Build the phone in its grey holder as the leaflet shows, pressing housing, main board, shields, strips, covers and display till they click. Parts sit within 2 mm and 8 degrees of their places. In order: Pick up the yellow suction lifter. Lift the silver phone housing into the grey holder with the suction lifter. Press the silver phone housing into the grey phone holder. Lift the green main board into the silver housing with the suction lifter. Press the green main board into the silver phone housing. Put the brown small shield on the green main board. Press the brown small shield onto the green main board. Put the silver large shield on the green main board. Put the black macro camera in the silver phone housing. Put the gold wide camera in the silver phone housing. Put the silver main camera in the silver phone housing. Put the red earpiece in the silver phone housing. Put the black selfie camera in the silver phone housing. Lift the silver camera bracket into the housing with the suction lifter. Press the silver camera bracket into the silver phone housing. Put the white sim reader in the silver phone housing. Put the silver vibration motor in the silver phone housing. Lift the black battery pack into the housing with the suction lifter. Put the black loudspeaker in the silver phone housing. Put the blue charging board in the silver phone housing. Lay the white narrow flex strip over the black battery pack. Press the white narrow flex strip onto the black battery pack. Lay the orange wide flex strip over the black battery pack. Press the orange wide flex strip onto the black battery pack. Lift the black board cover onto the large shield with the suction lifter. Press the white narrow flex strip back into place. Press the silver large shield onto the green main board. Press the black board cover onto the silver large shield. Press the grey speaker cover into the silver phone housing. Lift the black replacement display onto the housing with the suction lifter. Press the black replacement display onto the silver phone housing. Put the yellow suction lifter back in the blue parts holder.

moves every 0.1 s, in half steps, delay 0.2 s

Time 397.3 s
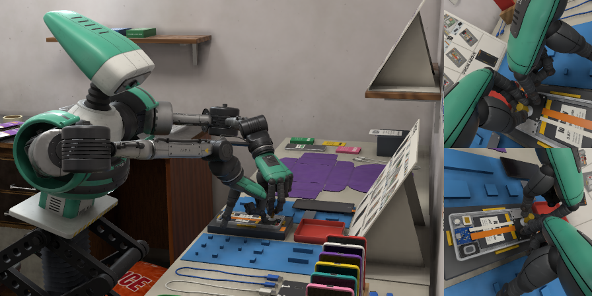C514 R511643622491600503589507546071t515488623i515604624m506543574r490540566l479539560e432577554 L529638635505600495456506590005t515463624i525444626m507443625r490458557l478459552e498605740

R498516501 Lt500490497i498508497m499506498r500499499
Ri500504499 Lt501489497l501499499
L500500500
R500514500i501503499 Lm500507497
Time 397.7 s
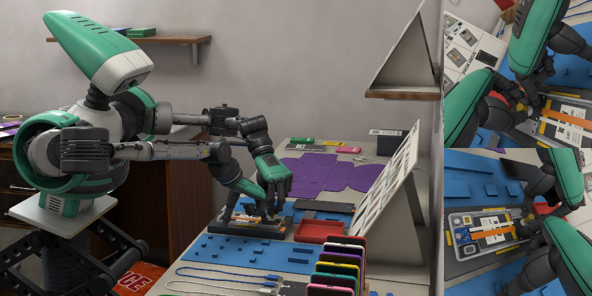C514 R511643622493600504589505546071t515488623i515604624m506543574r490540566l479539560e431578554 L528638635505600495456506590005t515463625i525444626m506443626r490457557l478459552e498605740

Ri501504499
L500500500503500501500t501488496i497509497m500507497
L501498497508500504500t502483494i497511496m500509496
L503496495513500508500t502482493m500510495
Ri501504499 L504496492518500509500e510476465
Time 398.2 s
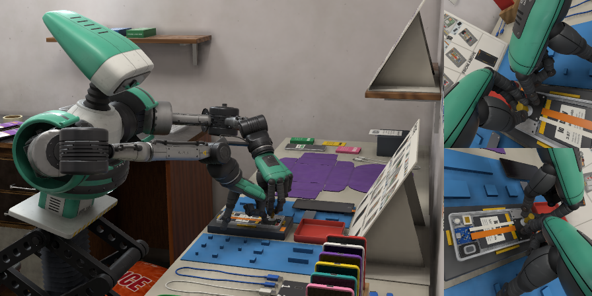C514 R511643622493600504589504546071t515488623i515605624m506543574r490540566l479539560e431578553 L528638635504600497456505590004t515463625i525444626m506443626r490457556l478458551e498605740

L504494492518500509500
L504492492517502507500
L504490494514502506500
L505482496509500503500
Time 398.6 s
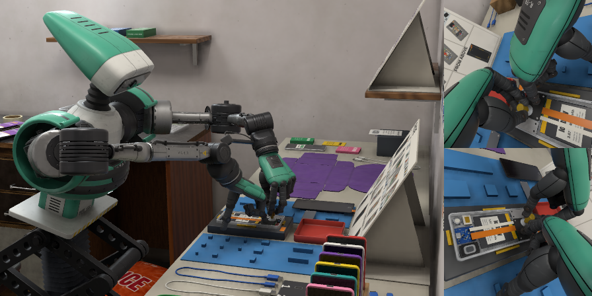C514 R511644622493600504589504546071t515488623i515605624m506543574r490540566l479539560e431578553 L529638634497599510457490590004t515464625i525445626m506444625r490457556l478458551e501600732

Ri501505498 L507472502
L515466514500498500500
R500512500 L529474526497492499500
R500500500 L552484544492486496500
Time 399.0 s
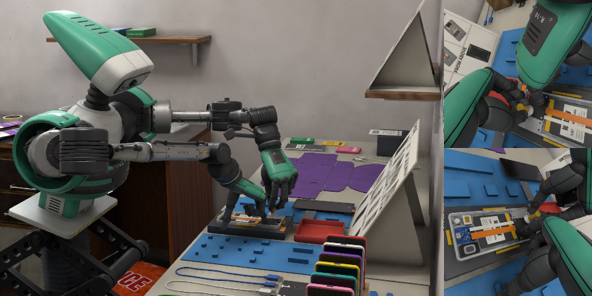C514 R511644622493600504589504546071t515488623i515605624m506543574r490540566l479539560e431578553 L530633634496599514457486589003t515463625i525445626m506444625r490457556l478458551e501598729

R497490499 L572496561487480494500
R491480492 L584502572486476490500
R482474483e476488491 L582502572486476490500e485504557
R476468476i499500500 L571514563489480491500
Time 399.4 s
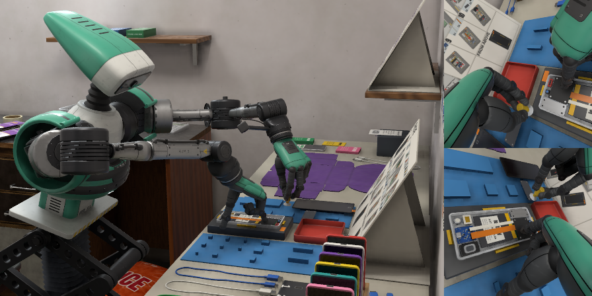C514 R510642621491600503589506546072t515488623i516607623m506543574r490540566l479539560e430577553 L544631647499600506444495583003t515463625i525445626m506444625r490457556l478458551e499599740

R474466477i499499500 L556530551491482492500
R469468489500498500500 L533544531494490496500
R462470500500494500500 L512546511
R437480506501486502500 L500530500
